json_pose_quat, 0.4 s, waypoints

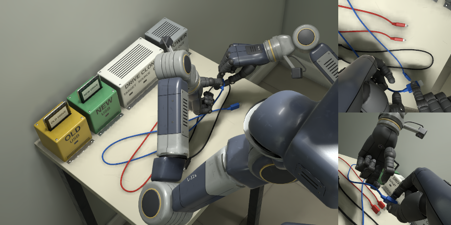R 446 25 117, 28 49 -82, 46 69 57, 0, tips 16 39 124, 16 57 125, 6 45 62, -10 43 56, -22 42 51. L 425 62 119, -18 -86 -48, -26 -43 87, 9, tips 18 -30 107, 18 -64 108, 6 -44 75, -10 -40 66, -22 -39 60. Base. Camera -226 610 1112, 53 -32 -78, -59 -80 -7
{"right": {"position": [0.446, 0.025, 0.117], "rotation": [0.067, 0.270, 0.916, 0.290], "gripper": 0.000, "thumb": [0.016, 0.039, 0.124], "index": [0.016, 0.057, 0.125], "middle": [0.006, 0.045, 0.062], "ring": [-0.010, 0.043, 0.056], "little": [-0.022, 0.042, 0.051]}, "left": {"position": [0.425, 0.062, 0.119], "rotation": [0.512, 0.844, -0.158, -0.008], "gripper": 0.009, "thumb": [0.018, -0.030, 0.107], "index": [0.018, -0.064, 0.108], "middle": [0.006, -0.044, 0.075], "ring": [-0.010, -0.040, 0.066], "little": [-0.022, -0.039, 0.060]}, "base": [0.000, 0.000, 0.000]}

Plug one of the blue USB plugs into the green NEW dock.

{"right": {"thumb": [0.020, 0.062, 0.114], "index": [0.021, 0.032, 0.114], "middle": [0.006, 0.045, 0.063], "ring": [-0.011, 0.043, 0.056], "little": [-0.022, 0.042, 0.052]}, "left": {"position": [0.425, 0.039, 0.110], "rotation": [0.512, 0.844, -0.160, -0.022], "middle": [0.006, -0.043, 0.074], "ring": [-0.010, -0.040, 0.067], "little": [-0.021, -0.039, 0.060]}}
